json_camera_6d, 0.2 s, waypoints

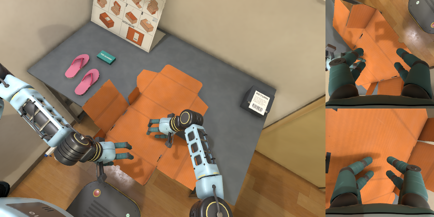R -41 100 812, -65 27 71, -75 -38 -55, 30, tips 18 -23 131, 19 23 131, -19 23 131, -19 -22 131. L -159 175 672, 36 31 88, -91 33 25, 70, tips 19 43 131, 19 -43 131, -19 -42 131, -19 44 131. Base. Camera 1564, 11 -43 -90
{"right": {"position": [-0.041, 0.100, 0.812], "rotation": [-0.120, 0.886, -0.448, -0.748, -0.378, -0.546], "gripper": 0.030, "thumb": [0.018, -0.023, 0.131], "index": [0.019, 0.023, 0.131], "middle": [-0.019, 0.023, 0.131], "ring": [-0.019, -0.022, 0.131]}, "left": {"position": [-0.159, 0.175, 0.672], "rotation": [0.211, 0.890, -0.403, -0.910, 0.330, 0.252], "gripper": 0.070, "thumb": [0.019, 0.043, 0.131], "index": [0.019, -0.043, 0.131], "middle": [-0.019, -0.042, 0.131], "ring": [-0.019, 0.044, 0.131]}, "base": [0.000, 0.000, 0.000]}

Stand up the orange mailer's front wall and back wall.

{"right": {"position": [-0.040, 0.104, 0.821], "rotation": [-0.121, 0.885, -0.450, -0.748, -0.379, -0.545], "gripper": 0.044, "thumb": [0.018, -0.037, 0.133], "index": [0.019, 0.023, 0.131], "middle": [-0.019, 0.023, 0.131], "ring": [-0.019, -0.039, 0.133]}, "left": {"position": [-0.167, 0.195, 0.692], "rotation": [0.558, 0.779, -0.284, -0.767, 0.616, 0.182], "gripper": 0.070, "thumb": [0.019, 0.043, 0.132], "index": [0.019, -0.043, 0.131], "middle": [-0.019, -0.043, 0.131], "ring": [-0.019, 0.043, 0.131]}, "base": [0.000, 0.000, 0.000]}
